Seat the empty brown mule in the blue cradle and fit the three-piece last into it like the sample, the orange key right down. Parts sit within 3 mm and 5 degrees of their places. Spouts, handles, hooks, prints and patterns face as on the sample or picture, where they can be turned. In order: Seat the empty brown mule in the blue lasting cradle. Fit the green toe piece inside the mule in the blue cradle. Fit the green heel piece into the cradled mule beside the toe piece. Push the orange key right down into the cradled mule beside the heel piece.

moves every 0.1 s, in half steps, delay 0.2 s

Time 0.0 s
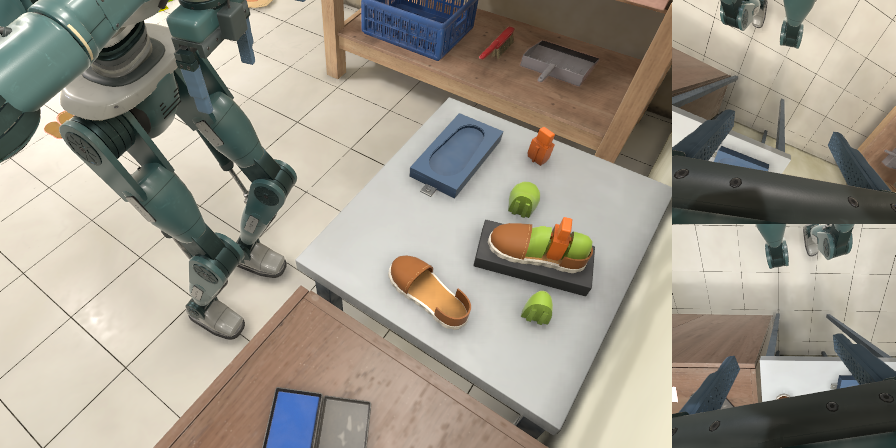C552 R458610398500600501540499592110e418568335 L489608463500600500540500592110e508563535

hold
B502499496
B508496487
B517491473
B525486460
B533482448
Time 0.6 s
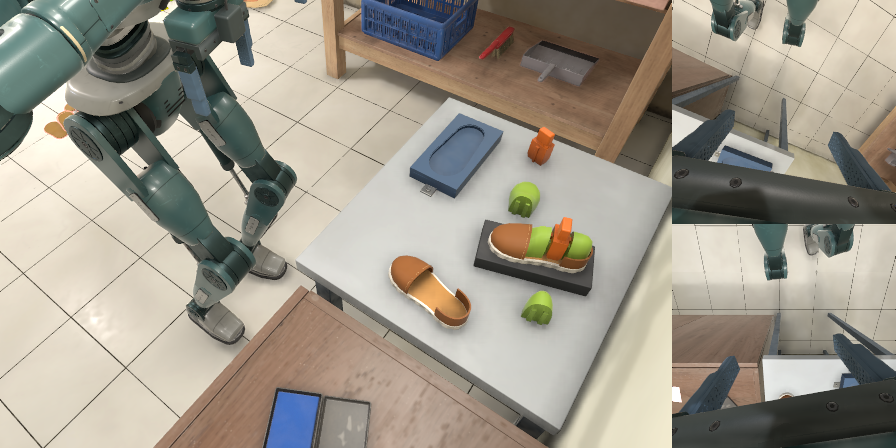C552 R458610395500600500542499591110e417568334 L490608460500600499542501591110e510563532

B538479439
B542476431
B544474426
B546473424
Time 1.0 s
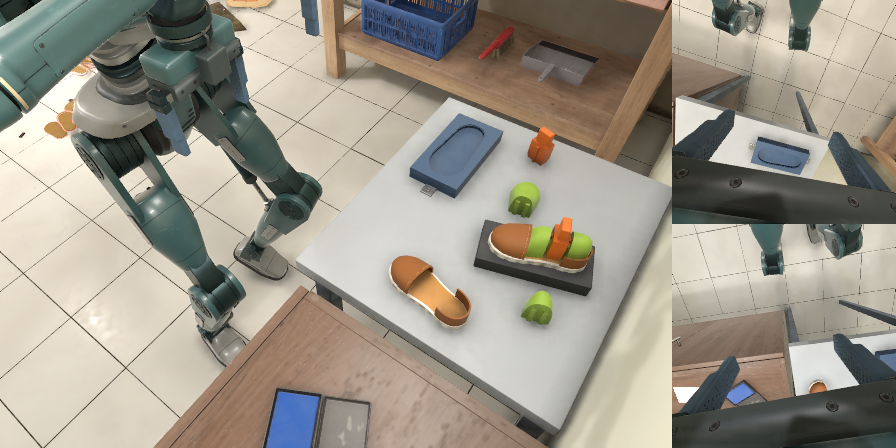C552 R455610369500600501558499581110e402568316 L499608427500600499559500581110e532563493

B546473424
B544475427
B541477432
B536479441
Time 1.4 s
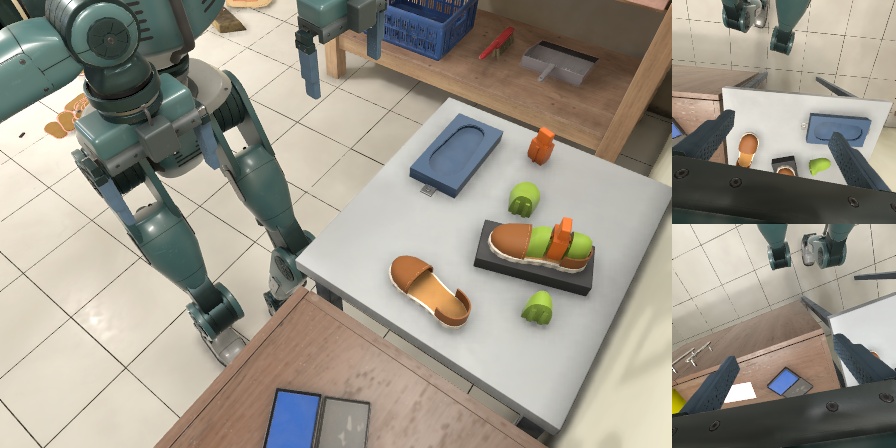C552 R446610343501600501573499568110e386568304 L501608391500600500574500568110e545563456

B530483451
B523487462
B515492474
B507496488
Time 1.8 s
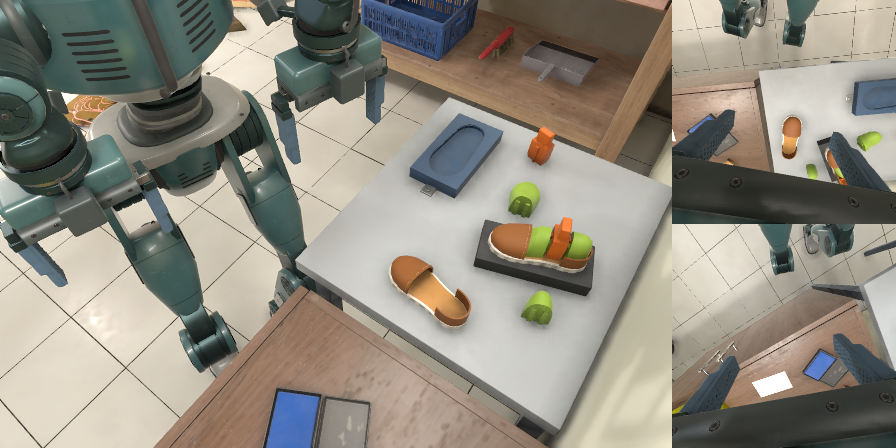C552 R435611323501600501584499555110e368568294 L497608361500600500584500554110e552563414

hold
hold
hold
hold
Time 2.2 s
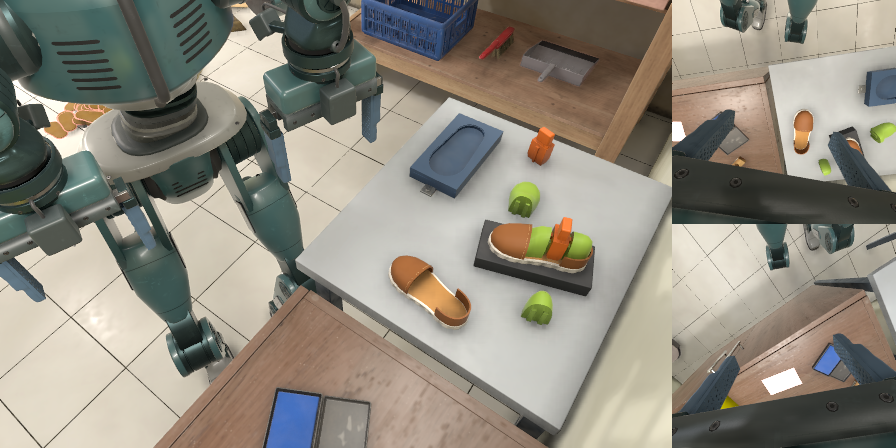C552 R432610320501600501585499552110e363568292 L495608356500600500586500552110e552563403

L512518495500498500471
L525540493500496500500
L540564487500494500500
L550582482500492500500
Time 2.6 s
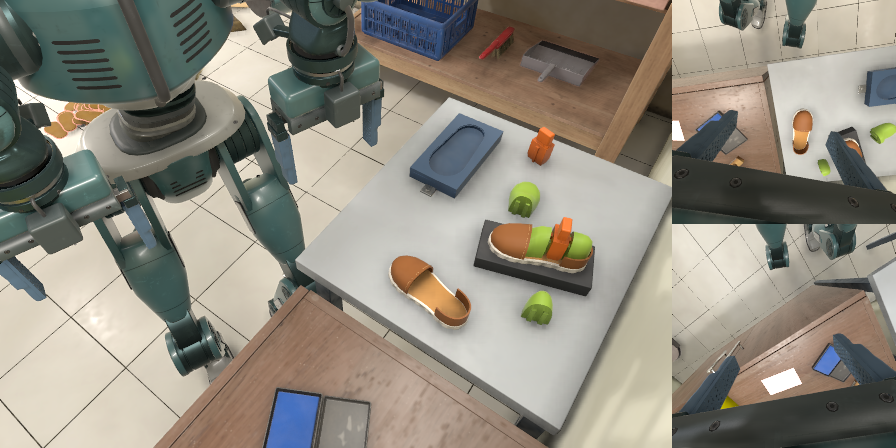C552 R432610320501600500585499552110e363568292 L497610355500600500585500552099e552564404

L557592480500490500500
L559594479500490500500
L561596479500490500500
L559594481500490500500e503534518
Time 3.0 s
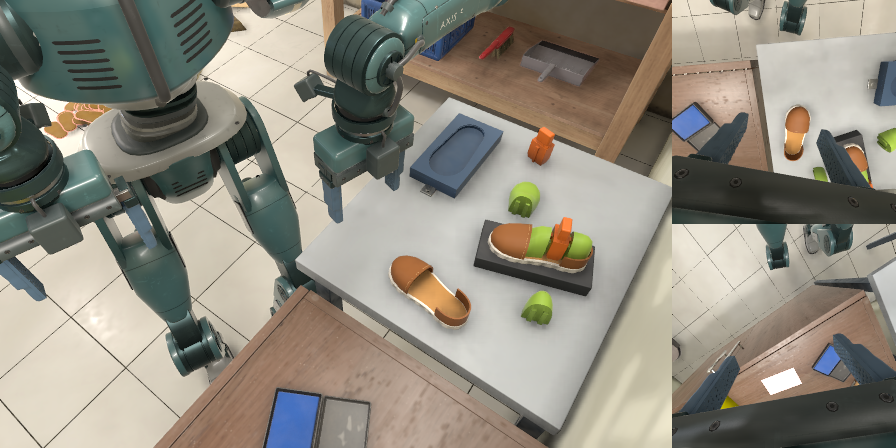C552 R432610320501600500585499552110e363568292 L508628352500600500582500558081e554573409

L554588481498490499500e501524511
L550576482498492499500e499522504
L535556488498494499500e497524501
L521534492e498514499
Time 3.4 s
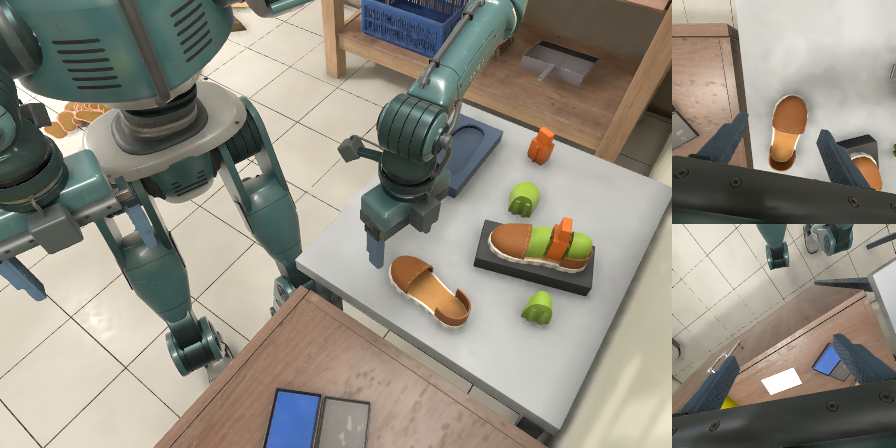C552 R432610320501600500585499552110e363568292 L520648348500600500577500563081e555580413

L509514497
L503504499
hold
hold
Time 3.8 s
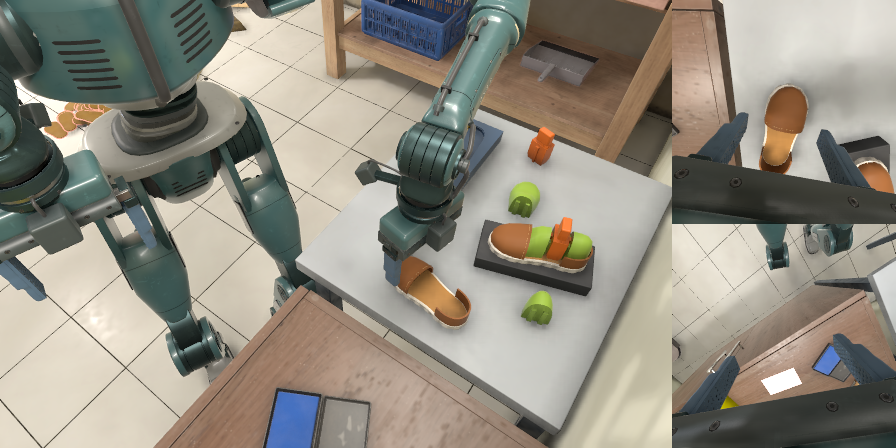C552 R432610320501600500585499552110e363568292 L525654347500600500576500565081e555583413

hold
L501526503
L501550504500498500491
L501554504
L501542503
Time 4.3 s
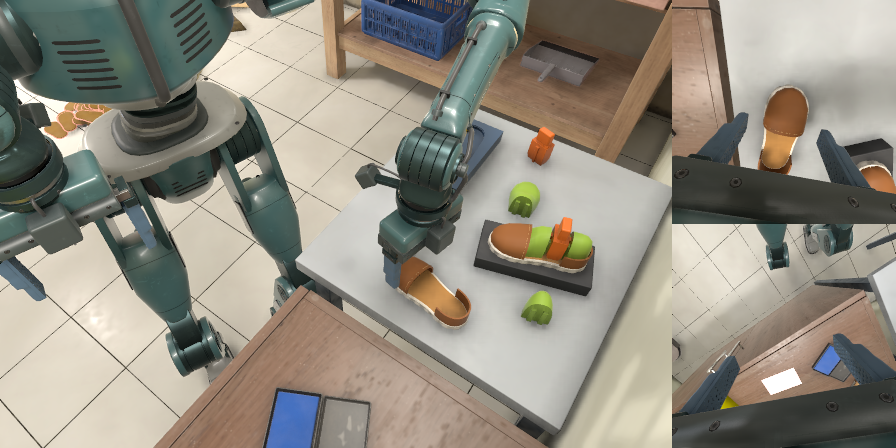C552 R432610320501600500585499552110e363568292 L525658347500600500576500565081e555584413

L500524500
hold
L500500500
L500500500500500500475
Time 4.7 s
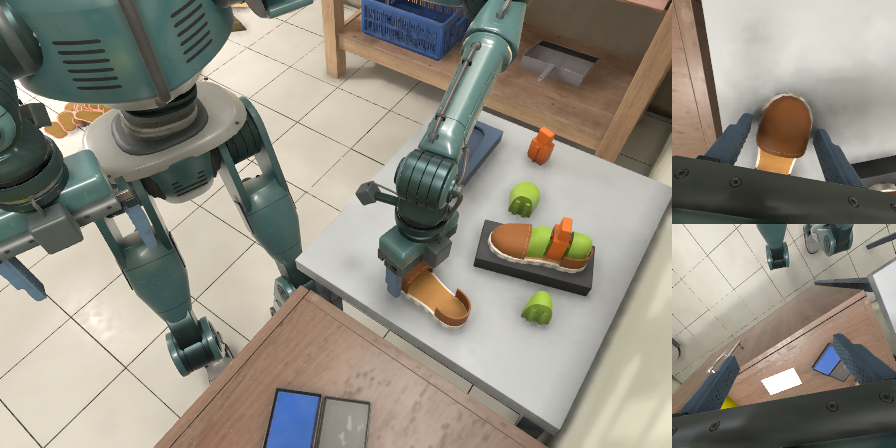C552 R432610320501600500585499552110e363568292 L525665347500600500576500565072e554588412

hold
L500500500
hold
hold
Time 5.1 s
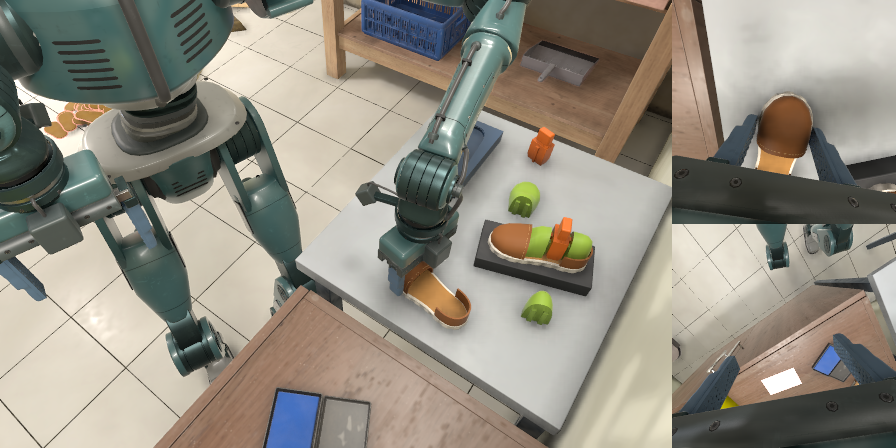C552 R432610320501600500585499552110e363568292 L525666347500600500576500565058e554588412

hold
hold
hold
L500470500
L501440503500498500500
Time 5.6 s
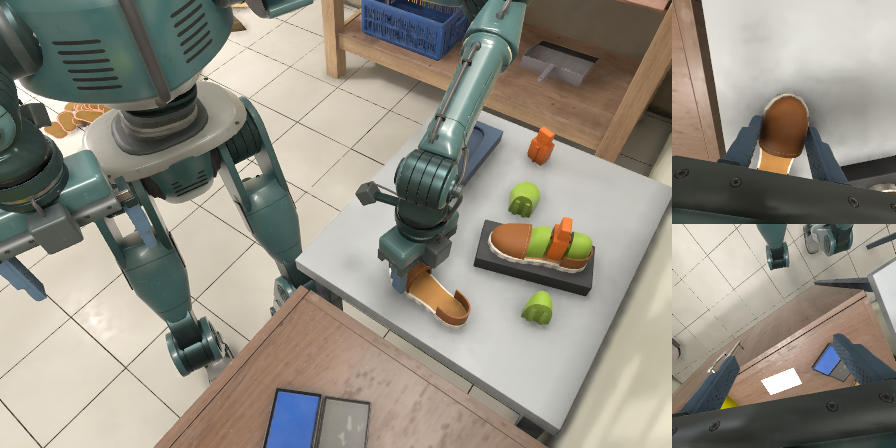C552 R432610320501600500585499552110e363568292 L525666347500600500576500565050e554588412

L507422519500484500500
L515420538502468501500
L524442558502450501500
L528470572502438501500e506476582
